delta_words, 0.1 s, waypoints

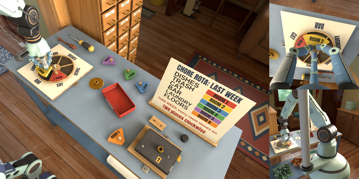R -360 646 549, -2 100 -4, -55 3 84, 8, tips 0 -11 146, 11 7 146, -11 6 146. Base. Camera 724, 7 83 56, 100 -8 0

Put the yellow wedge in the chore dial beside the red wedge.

R left 5 down 20 away 5 tipnear 1 ccw 4 tipleft 1 close 8t500510495i487492492m512493493
